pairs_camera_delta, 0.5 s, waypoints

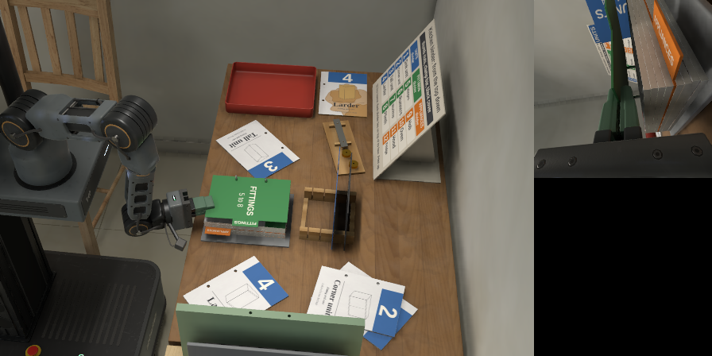R -150 68 1856, 97 -19 18, 0 69 72, 1. Base. Camera 1464, 0 -69 -73

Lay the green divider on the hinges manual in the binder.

position x=+0 y=+2 z=+3 rotation rx=+0.5 ry=-2.3 rz=+2.2 grip=+15
